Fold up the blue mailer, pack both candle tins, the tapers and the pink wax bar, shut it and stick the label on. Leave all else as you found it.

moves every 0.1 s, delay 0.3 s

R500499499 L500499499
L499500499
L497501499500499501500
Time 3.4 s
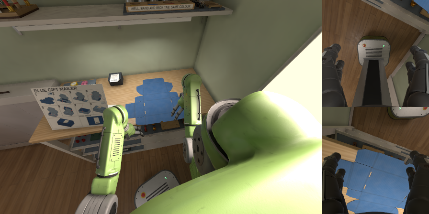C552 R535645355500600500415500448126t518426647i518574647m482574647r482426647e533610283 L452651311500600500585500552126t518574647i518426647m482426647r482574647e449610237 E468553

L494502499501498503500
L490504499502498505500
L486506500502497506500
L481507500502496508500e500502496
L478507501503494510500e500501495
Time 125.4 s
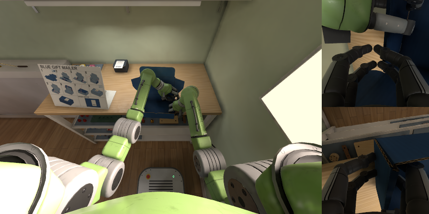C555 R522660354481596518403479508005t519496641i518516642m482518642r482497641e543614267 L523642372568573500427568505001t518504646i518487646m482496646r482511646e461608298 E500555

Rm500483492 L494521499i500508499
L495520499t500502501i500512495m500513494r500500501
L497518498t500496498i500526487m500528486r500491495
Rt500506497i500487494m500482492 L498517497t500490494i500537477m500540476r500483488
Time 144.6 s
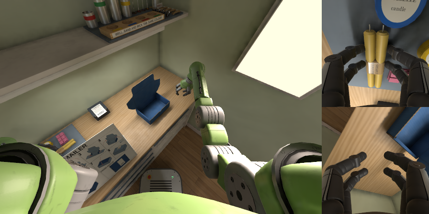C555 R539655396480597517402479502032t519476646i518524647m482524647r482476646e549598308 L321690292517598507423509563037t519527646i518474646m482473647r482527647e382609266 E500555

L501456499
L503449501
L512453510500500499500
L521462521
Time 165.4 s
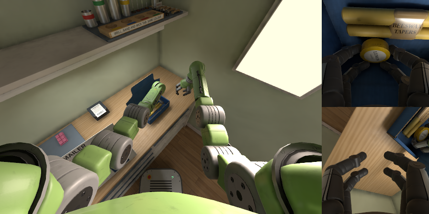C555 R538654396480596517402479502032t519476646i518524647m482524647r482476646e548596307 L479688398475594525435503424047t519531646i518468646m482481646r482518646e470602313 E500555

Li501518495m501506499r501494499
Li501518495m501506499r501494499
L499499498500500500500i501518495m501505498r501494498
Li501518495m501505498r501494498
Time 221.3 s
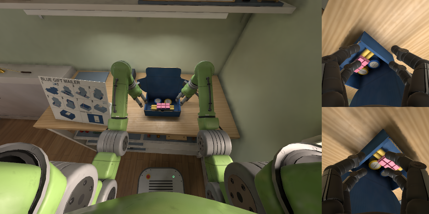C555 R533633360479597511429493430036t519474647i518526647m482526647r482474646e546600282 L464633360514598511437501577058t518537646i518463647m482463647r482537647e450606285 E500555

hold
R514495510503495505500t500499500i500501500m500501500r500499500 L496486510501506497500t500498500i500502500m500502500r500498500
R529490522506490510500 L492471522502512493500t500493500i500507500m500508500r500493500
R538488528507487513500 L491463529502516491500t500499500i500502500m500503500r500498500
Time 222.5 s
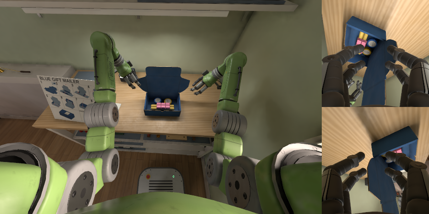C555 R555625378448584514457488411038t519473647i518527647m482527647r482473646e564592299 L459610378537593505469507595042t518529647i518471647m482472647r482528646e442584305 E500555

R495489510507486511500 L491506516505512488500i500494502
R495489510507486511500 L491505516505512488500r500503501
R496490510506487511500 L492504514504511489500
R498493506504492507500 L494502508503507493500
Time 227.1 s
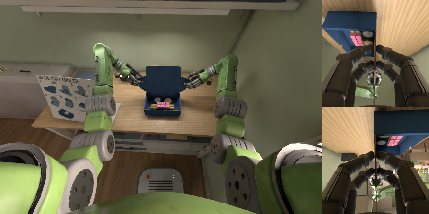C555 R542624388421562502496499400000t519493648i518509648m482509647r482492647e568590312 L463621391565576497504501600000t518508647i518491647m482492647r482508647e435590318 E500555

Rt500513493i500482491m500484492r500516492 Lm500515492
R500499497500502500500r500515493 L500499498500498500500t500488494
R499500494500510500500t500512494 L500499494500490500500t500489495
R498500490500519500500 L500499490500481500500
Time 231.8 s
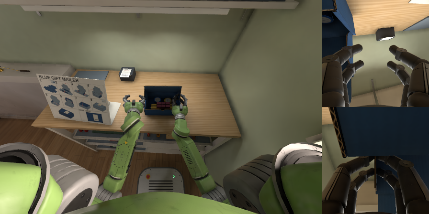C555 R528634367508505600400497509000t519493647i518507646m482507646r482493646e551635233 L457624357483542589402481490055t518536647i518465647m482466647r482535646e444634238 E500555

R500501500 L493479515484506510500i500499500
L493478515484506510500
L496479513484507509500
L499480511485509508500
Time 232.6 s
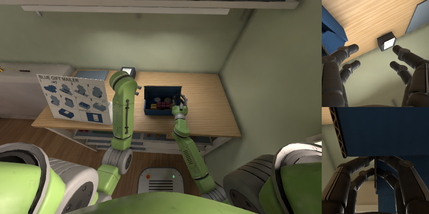C555 R528634367508505600400497509000t519493647i518507646m482507646r482493646e551635233 L452608368481572567413456522064t518540647i518460647m482461647r482539646e453618274 E500555

L507483506487513505500
L506483506487513505500
L507483506487514505500
L507484506487514504500
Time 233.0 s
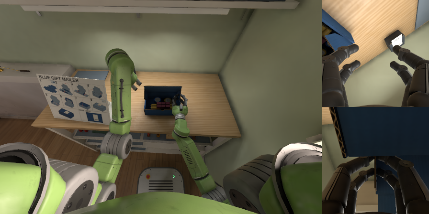C555 R528634367508505600400497509000t519493647i518507646m482507646r482493646e551635233 L454602371486582555423456546064t518540647i518460647m482461647r482540646e454606284 E500555

L510485506487514504500
L515487505487514504500
L525491502489516503500
L535495500491517501500
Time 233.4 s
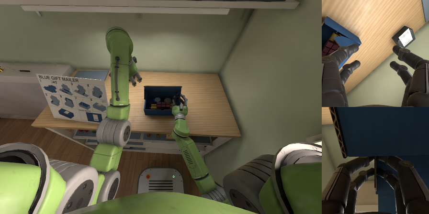C555 R528634367508505600400497509000t519493647i518507646m482507646r482493646e551635233 L457595373489591541437462568064t518540647i518460647m482461647r482540646e455590292 E500555

L541497499492517500500
L541497499492517500500
L541498499491518500500
Rt500513493i500486494 L541497500491518499500
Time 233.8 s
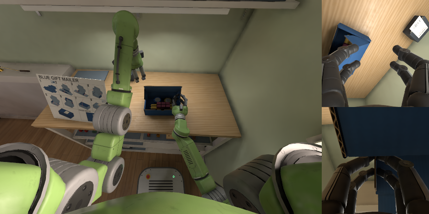C555 R528634367508505600400497509000t519493647i518507646m482507646r482493646e552635233 L467591374493596528456472585064t518540647i518460647m482461647r482540646e458577296 E500555

L541498500492518499500
L542499500492517499500
L546506501493513500500
L549513502495509500500
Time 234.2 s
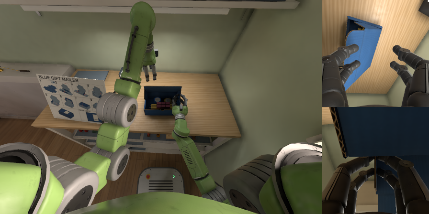C555 R528634367508505600400497509000t519493647i518507646m482507646r482493646e551635233 L484590374498599516479484596064t518540647i518460647m482461647r482540646e465567300 E500555

L549518502497507500500
L544518500498506499500
L528517493499504499500
L511515486
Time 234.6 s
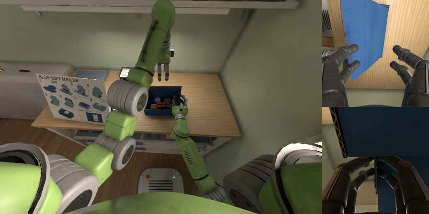C555 R528634367508505600400497509000t518494646i518507647m482507646r482493646e551635233 L503593374500600506498494600064t518540647i518460647m482461647r482540646e474561306 E500555

L500515482
L498515481
L498518484
L499521487m500497500
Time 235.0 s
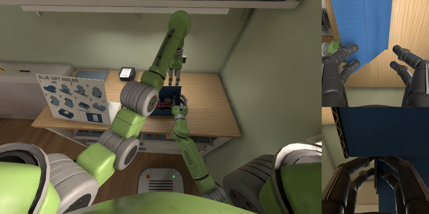C555 R528634366508505600400497508000t518494646i518507647m482507646r482494646e551635232 L515600372500600503504497600064t518540647i518460647m482461647r482540646e480566307 E500555

Ri500484493m500484492r500513494 L499524491503500500500
Re499499502 L499527494507500500500i500497500e497533486
L499527499510499500500m500496500
L499523502509499500500i500497501e497529488
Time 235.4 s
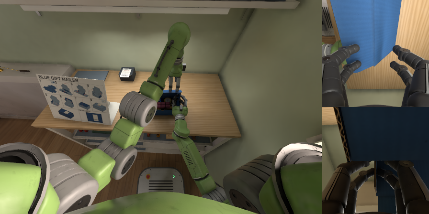C555 R528635366508505600400497508000t519494646i518508647m482507646r482494646e551635232 L515606366501600504504496600062t518540647i518462646m482463646r482540646e479572301 E500555

L499511498503500500500i500496501m500499500
L498499493497500500500i500496501m500501500
L498494493496500500500i500498501
Li500499501
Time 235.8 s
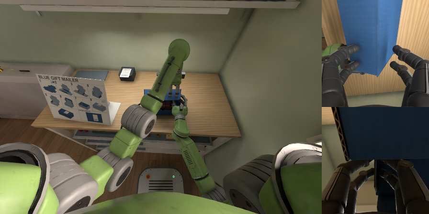C555 R528634367508505600400497508000t519494646i518507647m482507646r482494646e551635233 L516615365501599514503486599063t518540647i518461646m482459646r482540646e478584296 E500555

Li500500501
hold
Rt500510496i500488495m500488495r500510496 Li500501500
Rt500503499i500496499m500496499r500503499 Li500502500
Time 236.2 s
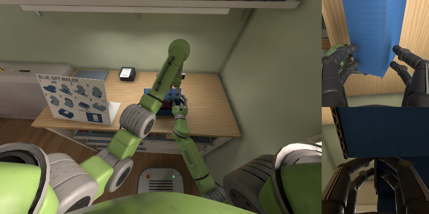C555 R528634367508505600400497508000t519494646i518507647m482507646r482493646e551635233 L515614363500599510504490599066t518540647i518458647m482459646r482540646e477581296 E500555

R499500498t500499500i500501500m500501500r500499500
R499500498m500501500r500499500 Li500502500
R499499495t500499499i500502499m500502499r500499499 Li500503500
R497499479t500499499i500503499m500502499r500498499
R497498463t500495499i500507500m500506500r500494500
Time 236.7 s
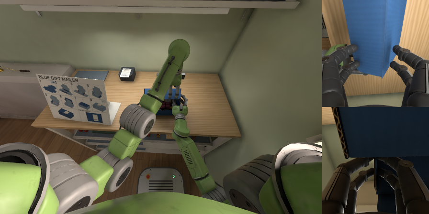C555 R528634367508505600400497508000t519492647i518508647m482508647r482492646e551635233 L515615363500599510504490599066t518540647i518458647m482459646r482540646e477581296 E500555

R503498460499503499500t500490499i500510500m500510501r500489500 Li500504500
R513498468498507499500t500491500m500508501r500489500 Li500505500
R525500482495512498500t500495500r500494500
R535502495492515497500r500499500
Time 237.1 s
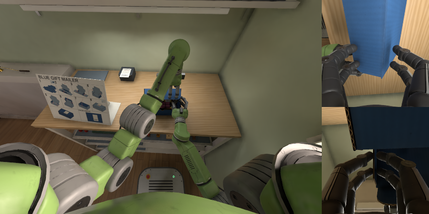C555 R528634359508506599400497508006t519489646i518511646m482511646r482488646e555634227 L515615363500600510504490599067t518540647i518458647m482460646r482540646e477581296 E500555

R536502512490513496500
R532502525487509497500 Li500505499
R527502539485505499500
R523502547483501501500
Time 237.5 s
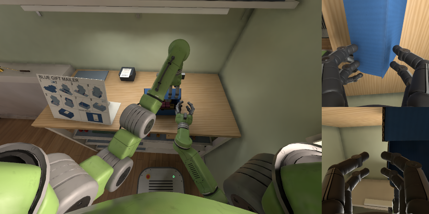C555 R537634351522512597403500523022t519481646i518519646m482519647r482479646e558631222 L515615364500599510504490599065t518540647i518459647m482460646r482540646e477581297 E500555

R519503549483497502500
R514502545484494504500
R509503539485491506500
R505503534486488508500
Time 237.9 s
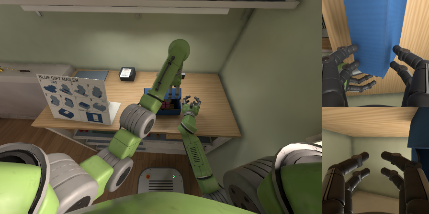C555 R550636365530530590405508530022t519481646i518519646m482519647r482481646e549631235 L515615364500599510504490599064t518540647i518460646m482460646r482540646e477581296 E500555

R503504531487487509500 Li500505500
R503504530487487509500
R503504531487487509500 Li500504501
R502504530488487510500
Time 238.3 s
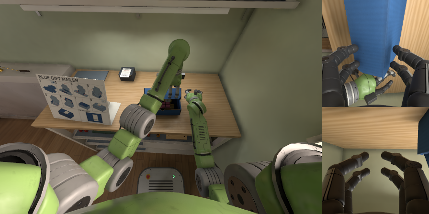C555 R554639381517550585402505517022t519481646i518519646m482519647r482481646e546627254 L515615363500599510504490599064t518540647i518460646m482460646r482540646e477581296 E500555

R498504523488489512500
R494505515488493513500
R489504508488495515500
R487504505489497516500
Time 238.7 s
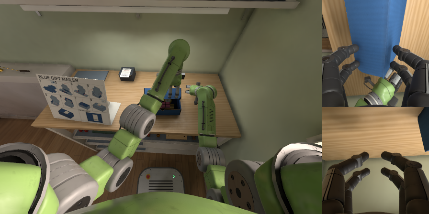C555 R555641394495565576400493499022t519481646i518519646m482519647r482481646e549621273 L515614363500599510504490599064t518540647i518461647m482460646r482540646e477581296 E500555

R487504504489497516500 Li500503500
R488505504489497516500
R488505504488497517500
R487505504488498517500
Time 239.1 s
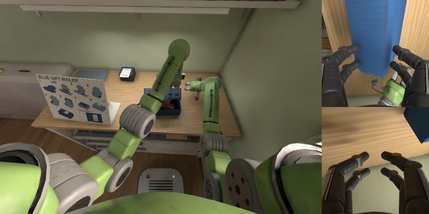C555 R551644399475573563404472494022t519481646i518519646m482519647r482481646e553614285 L515615363500599510504490599063t518540647i518461647m482460646r482540646e477581295 E500555

R487505504489498516500
R487505504489497516500 Li500502499
R483506503490497514500
R478506502492498512500
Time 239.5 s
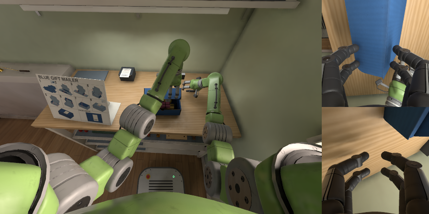C555 R546646400455574550414450497022t519481646i518519646m482519647r482481646e557608294 L515615363500599510504490599063t518540647i518461647m482460646r482540646e477581295 E500555

R467508500495499507500 Li500502500
R459508498
R464506494
R476504490
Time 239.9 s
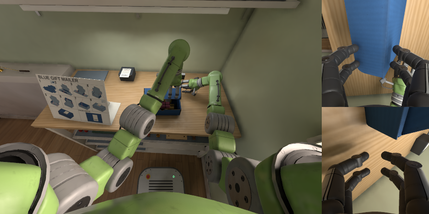C555 R539649401439569538426433502022t519481646i518519646m482519647r482481646e559603302 L515615363500599510504490599064t518540647i518460646m482460646r482540646e477581295 E500555

R488501487
R495500486
Li500501501
R499500496
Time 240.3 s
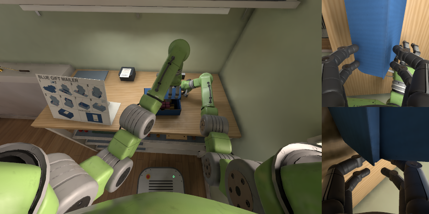C555 R526652400437569536427431503022t519481646i518519646m482519647r482481646e554606300 L515615363500599510504490599064t518540647i518461646m482460646r482540646e477581295 E500555

R499499498
hold
hold
hold
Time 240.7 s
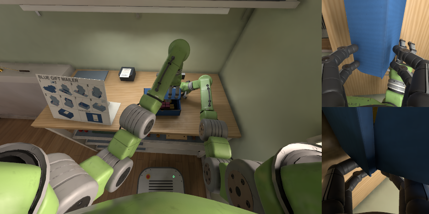C555 R524652397437568537427431503023t518481646i518519646m482519647r482481646e553608297 L515614363500599510504490599065t518540647i518460647m482460646r482540646e477581295 E500555

L499501499i500503500
Rt500501501 L499509500502500499500
L500519501504500499500e497515494
Re500497501 L499525502e498518495
L499525502
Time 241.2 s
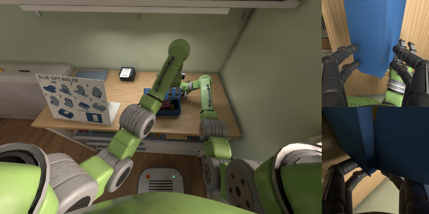C555 R524652397437568536427431503023t518481646i518519646m482519647r482481646e553608297 L515615363500599510504490599065t518540647i518459647m482460646r482540646e477581295 E500555

L499525501i500503500
Rt500502499 L499524500
L499523498
L499521495502500500500
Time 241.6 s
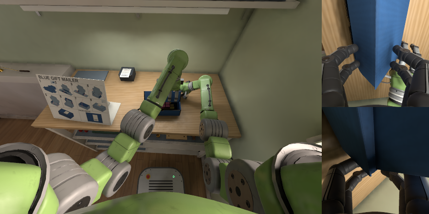C555 R524652397437568536427431503023t518480648i518519646m482519647r482481646e553607297 L515624364501599513504487599064t518540647i518460647m482460646r482540646e476587294 E500555

L498520493504500500500
L498519491505500500500m500502501
L498519489t500497500i500506499m500505500r500495500
Rt501501499 L498517488t500493500i500511499m500511499r500490500
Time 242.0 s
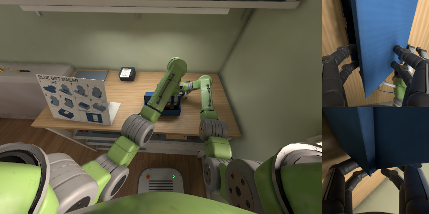C555 R524652397437568536427431503022t518481647i518519646m482519647r482481646e553607297 L515632363501599515504485599067t518541646i518458647m482459646r482541646e476593292 E500555

L498512491499500500500i500510499m500510499
L499507495m500508499r500488499
Li500507499
hold
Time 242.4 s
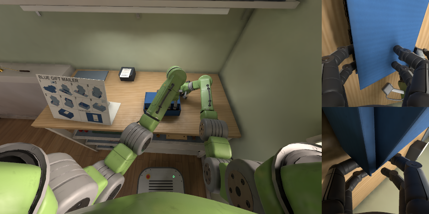C555 R524652397437568536427431503022t518482646i518519646m482519647r482481646e553607297 L515638360501598520504480598065t518541647i518460647m482460647r482543646e474600287 E500555

hold
Li500506499m500506499r500489500
L499503497497500500500t500494499i500505499m500505499r500490500
L499505494492500500500t500495499i500504499m500504499r500491500
Rt499500500 L499506492486500501500
Rt499499501 L499508494482500501500t500496500m500504500r500491500
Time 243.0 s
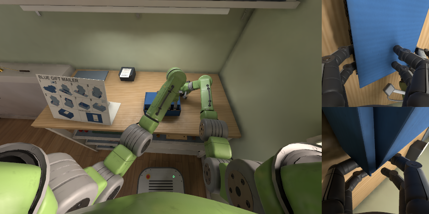C555 R524652397437568536427431503022t519482646i518519646m482519647r482481646e553607297 L515638360501598521503479598064t518541647i518461647m482461647r482543646e473601286 E500555

L499509497481500501500t500494500i500507500m500507500r500487500
L499507498486501501500t500493500i500510499m500510499r500484499
Lt500495500i500509499m500509499r500486499
Lt500504500i500495500m500495500r500501500
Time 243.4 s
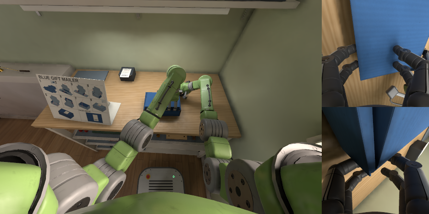C555 R524652397437568537427431503022t518481646i518519646m482519647r482481646e553608297 L515640358501600507503493600065t518540646i518459646m482460646r482546646e475596290 E500555

Lt500506501r500506501
Lt500507501r500508501
Lr500507501
Lt500504500r500506501
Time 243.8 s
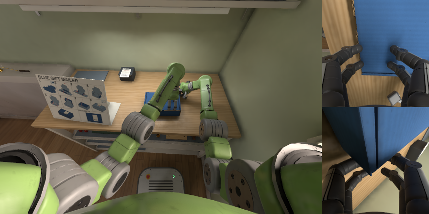C555 R524652396437568536427431503023t518481647i518519646m482519647r482481646e553607296 L515641357500600496504504600052t518535646i518467646m482467646r482533646e476592294 E500555

Rt501501499 L499500500500500500500t500504500r500506501
hold
Lt501500500r500506501
Lt500498500
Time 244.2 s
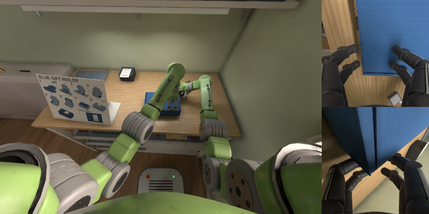C555 R524652397437568537427431503023t518481647i518519646m482519647r482481646e553607297 L515641357500600495504505600064t518540647i518460646m482461646r482538646e476592295 E500555

hold
Lt500498500
Rt499499501 L498503500
R500500499 L497504500499499500500
R500500499500500499500
hold
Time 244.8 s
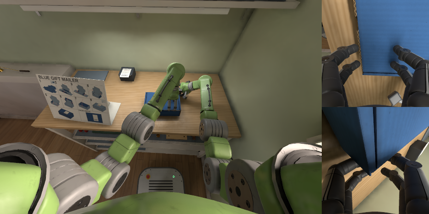C555 R524652397437568537427431503022t519481646i518519646m482519647r482481646e553608297 L515641357500600496504504600065t519541647i518460646m482461646r482540647e476592294 E500555

Lr500504500
hold
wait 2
R498500499
R498500500
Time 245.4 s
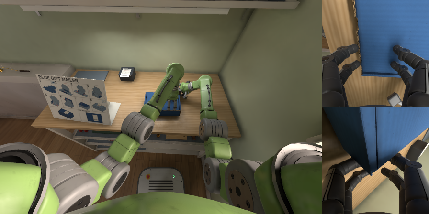C555 R524652397437569536427432503023t518480647i518519646m482519647r482481646e553607297 L515642357500600495504505600064t519540647i518460646m482461646r482541646e476592295 E500555

Lr500503501
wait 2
R509493500 L498484500t500496500i500504500m500504500r500498500
R518488501 L495469502500497500500t500490500i500509500m500509500r500491500
R524484503 L486467509503487500500t500488500i500512500m500512500r500488500
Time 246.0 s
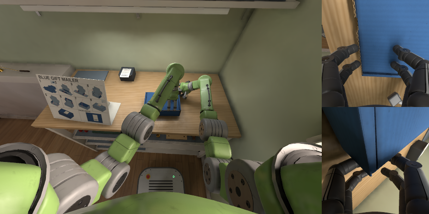C555 R524652397437569536427432503023t518480647i518519646m482519647r482481646e553607297 L515642357500600495504505600064t519540647i518460646m482461646r482541647e476592295 E500555

R524484502 L475481515505476500500t500488500i500512500m500512500r500488500
R523484502 L467490521507469500500t500494500i500510500m500510500r500489500
R521484502500499499500 L465493523508467500500t500494500i500505500m500505500r500494500
R517486500501497495500 L464494523509466500500t500497500i500504500m500503500r500495500
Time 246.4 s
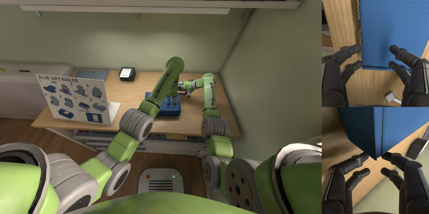C555 R530649397437569537427432503023t518480647i518519646m482519647r482481646e555605298 L512633359500600497497503600049t519532647i518467646m482467646r482534647e475587295 E500555

R512486497503494491500 L465494523509466499500t500494498i500506498m500506498r500494498
R508486495504492488500 L465494523508466499500t500499500i500501500m500501500r500498500
R506486494504490486500 L465493523508466500500
R503487493505489485500 L465494523508466500500
